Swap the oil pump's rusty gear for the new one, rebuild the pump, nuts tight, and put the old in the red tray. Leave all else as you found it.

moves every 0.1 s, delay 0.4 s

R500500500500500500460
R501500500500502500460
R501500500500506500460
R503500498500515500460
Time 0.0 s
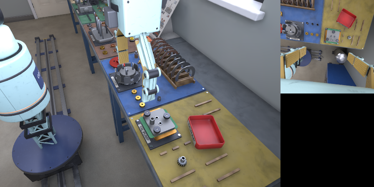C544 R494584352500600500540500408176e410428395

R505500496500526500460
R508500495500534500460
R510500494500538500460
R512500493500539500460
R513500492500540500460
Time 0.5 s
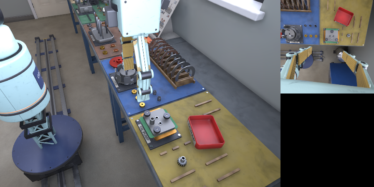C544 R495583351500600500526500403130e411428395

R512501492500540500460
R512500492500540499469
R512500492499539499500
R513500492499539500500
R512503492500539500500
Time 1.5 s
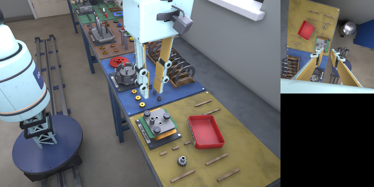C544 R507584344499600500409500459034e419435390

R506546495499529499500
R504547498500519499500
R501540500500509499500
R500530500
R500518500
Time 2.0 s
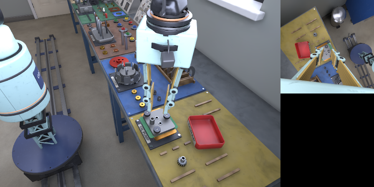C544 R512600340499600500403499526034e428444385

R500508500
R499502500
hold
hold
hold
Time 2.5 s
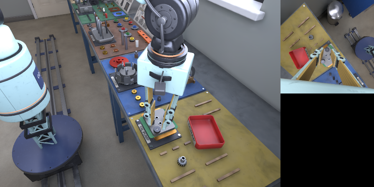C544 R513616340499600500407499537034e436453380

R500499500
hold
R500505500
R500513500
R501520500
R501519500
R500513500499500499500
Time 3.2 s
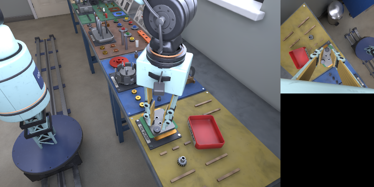C544 R513616340500600500407500537034e436452380

R499507500
hold
hold
hold
R500500500500500500478
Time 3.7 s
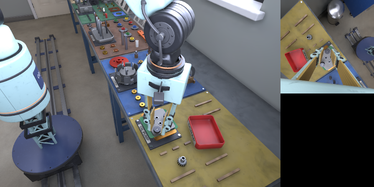C544 R513624340500600500407500537034e439456379

hold
hold
hold
R500500500
hold
hold
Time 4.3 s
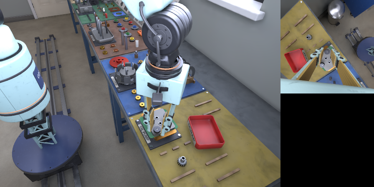C544 R513625340500600500407500537030e439456379

hold
R500500500500484500500
R500500500500467500500
R500500500500458500500
R500499500500458500500
R500499500500458500500
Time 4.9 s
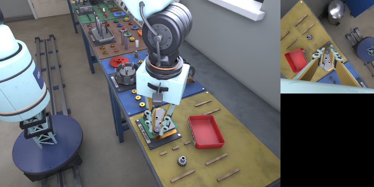C544 R513625340500600500407501536023e439456379

R500499500500458501500
R500499500500458501500
R500499500500458500500
R500499500500458500500
R500499500500458500500
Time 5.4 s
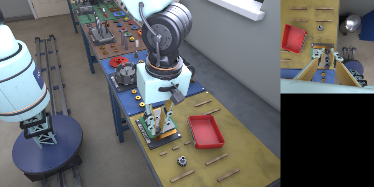C544 R513625340501600500407501464023e439456379

R500499500500458500500
R500499500500458500500
R500499500500476500510
R500499499500509500505
R500499499500534500500
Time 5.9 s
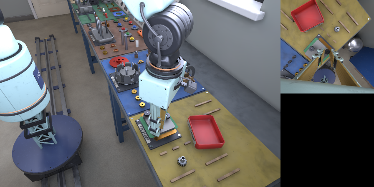C544 R513625340500600500457500410023e439457379

R500499499500542500500
R500500500500543500500
R500501500500543500500
R500501500500543500500
R500500500500542500500
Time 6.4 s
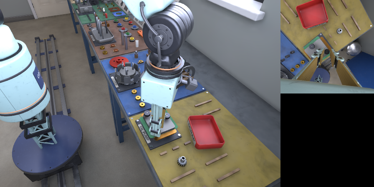C544 R513624339500600500456500410028e439456378

R500500500500542500500
R500500500500543500500
R500500500500543500500
R500500500500542500500
R500500500500542500500
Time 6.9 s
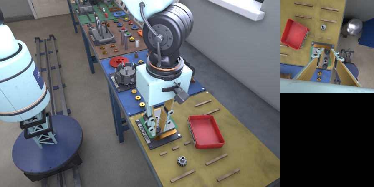C544 R513624339500600500406500465028e439456378

R500500500500542500500
R500500500500537500492
R500500501500509500500
R500500501500477500500
R500500501500460500500
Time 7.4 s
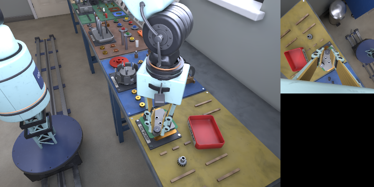C544 R513625339500600500408500540028e439456379

R500500500500456500500
R500500500500456500495
R500500500500457500500
R500500501500458500500
R500500501500458500500
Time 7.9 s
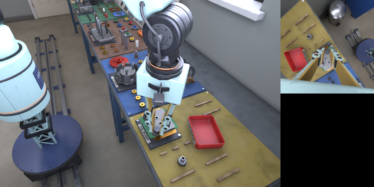C544 R513625340500600500404500526024e439456379

R500500501500457500500
R500500500500457500500
R500500500500458500500
R499500500500458500500
R499500500500458500500
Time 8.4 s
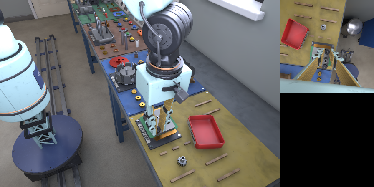C544 R513625340500600500413500451024e439456379

R499500500500457501500
R500500500500476501510
R500500500500508501505
R500500499500533500500
R500500499500542500500
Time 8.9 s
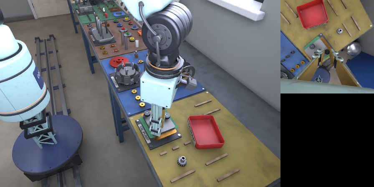C544 R513624340501600500471500404023e439456379

R500500499500544500500
R500500500500543500500
R500500500500542500500
R500500500500542500500
R500500500500543500500
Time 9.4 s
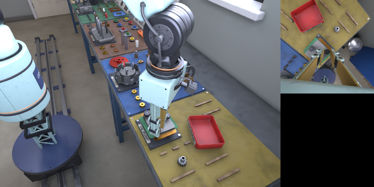C544 R513624339500600500443500418029e439457378

R500500500500543500500
R500500500500542500500
R500500500500542500500
R500500500500543500500
R500500500500543500500
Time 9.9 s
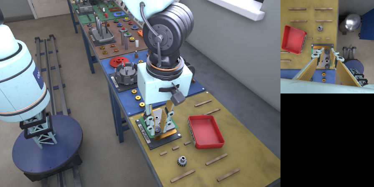C544 R513625339500600500402500480029e439457378

R500500500500537500492
R500500501500508500500
R500500501500477500500
R500499500500460500500
R500499500500456500494
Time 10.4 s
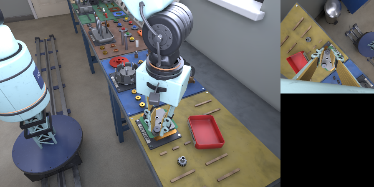C544 R513624339500600500416500553029e439456378

R500499500500457500500
R500499500500457500500
R500499501500457500500
R500499501500457500500
R500499500500458500500
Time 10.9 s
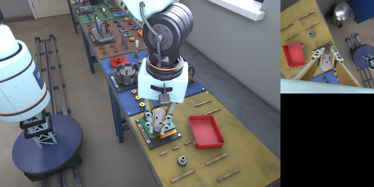C544 R513625340500600500401500510024e439456378

R500499500500458500500
R500499500500458500500
R500499500500457500500
R499499500500457500500
R499499500500458500500
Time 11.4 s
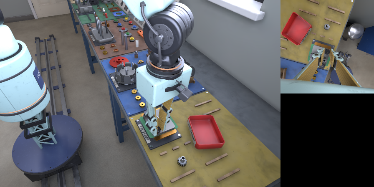C544 R513625340500600500421500439024e439457379

R499499500500476500510
R500499500500508500505
R500499499500533500500
R500500499500543500500
R500501500500544500500
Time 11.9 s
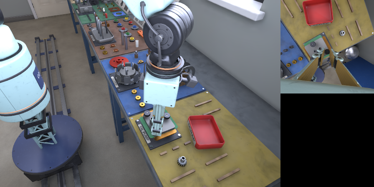C544 R513624340500600500484500401024e439456379

R500500500500543500500
R500500500500542500500
R500500500500542500500
R500500500500543500500
R500500500500543500500
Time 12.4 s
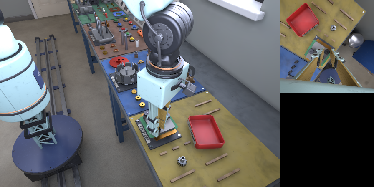C544 R513624340500600500431500428029e439456379

R500500500500542500500
R500500500500542500500
R500500500500542500500
R500500500500543500500
R500500500500540500500
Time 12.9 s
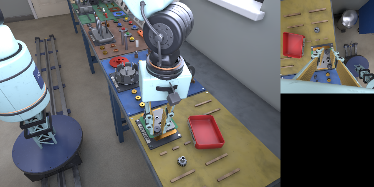C544 R513624339500600500400500496029e439456379

R500500500500525500500
hold
R500500500500501500500
hold
hold
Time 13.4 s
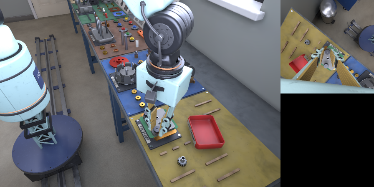C544 R513624339500600500423500563029e439456379

R500500500500483500492
R500500501500466500500
R500500501500457500500
R500500501500457500500
R500500500500457499494
R500500500500458499500
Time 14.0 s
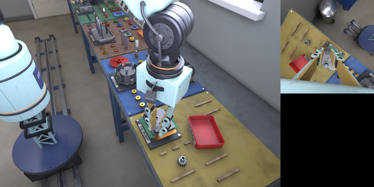C544 R513624339500600500416500554029e439456379

R500500500500458500500
R500500500500457501500
R500500500500457500500
R500500500500458500500
R500500500500458500500
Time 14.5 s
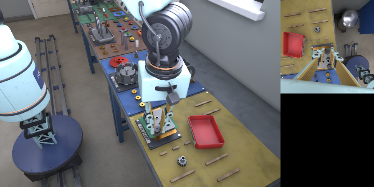C544 R513624340501600500402501480024e439456379

R500500500500457500500
R500500500500457500500
R499500500500458500500
R500500500500476500510
R500500500500508500504
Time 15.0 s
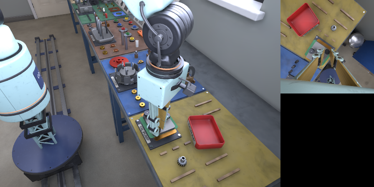C544 R513624340500600501443500418024e439456379

R500500499500533500500
R500500499500543500500
R500500499500544500500
R500500500500543500500
R500500500500542500500
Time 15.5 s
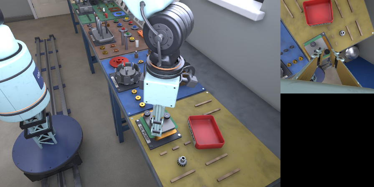C544 R513624340500600500471500404028e439456379

R500500500500542500500
R500500500500542500500
R500500500500543500500
R500500500500543500500
R500500500500543500500
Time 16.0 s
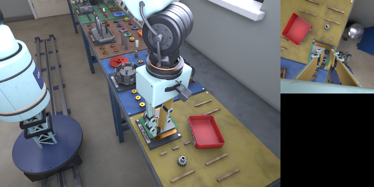C544 R513624339500600500413500451028e439456378

R500500500500542500500
R500500500500542500500
R500500500500536500492
R500500501500509500500
R500500501500478500500
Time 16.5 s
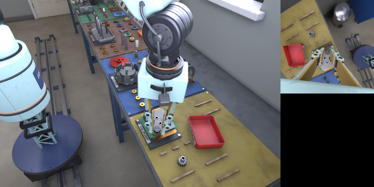C544 R513624339500600500403500526028e439456379

R501500501500460500500
R500500501500456500500
R500500501500456500494
R500500500500456500500
R500500501500457500500
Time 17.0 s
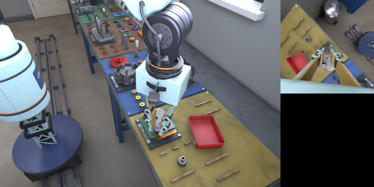C544 R513624340500600500409500541024e439456379

R500500501500457500500
R500500501500457500500
R500500501500457500500
R499500500500458500500
R499500500500458500500
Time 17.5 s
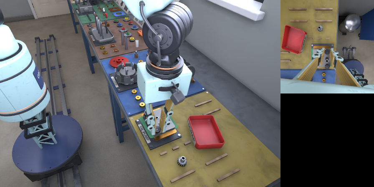C544 R513624340500600500406500465024e439456379

R499500500500457501500
R499500501500457501500
R499500500500476501510
R499500500500508500504
R500500499500533500500
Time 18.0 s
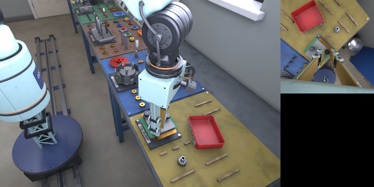C544 R513624340501600500456500410024e439456379

R500500499500542500500
R500500499500543500500
R500500500500543500500
R500499500500543500500
R500500500500543500500
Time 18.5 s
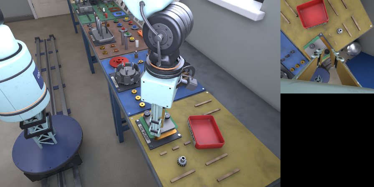C544 R513624340500600500457500410028e439456379

R500500500500543500500
R500500500500542500500
R500500500500542500500
R500500500500542500500
R501500500500543500500
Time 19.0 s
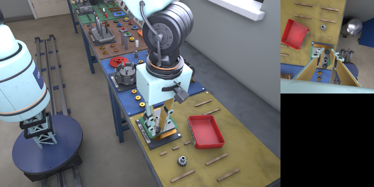C544 R513624339500600500406500465028e439456379

R500500500500543500500
R500500500500537500492
R500500501500508500500
R500500501500477500500
R500500501500460499500
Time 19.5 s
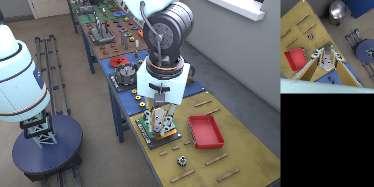C544 R513624339500600500408500540028e439456379

R500500500500456500500
R500500500500457500495
R500500500500457500500
R500500500500457500500
R500500500500457500500
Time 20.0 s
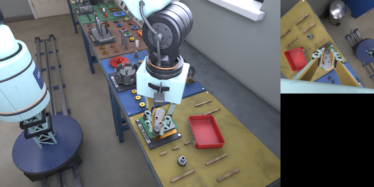C544 R513624340501600500403501526024e439456379

R500500500500458500500
R500500500500458500500
R500500500500458500500
R500500500500457500500
R500500500500457500500
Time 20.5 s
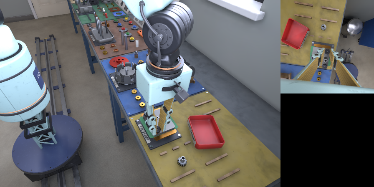C544 R513624340500600500413500451023e439456379

R500500500500458500500
R500500500500476500510
R500500499500508500505
R500500499500533500500
R500500499500543500500
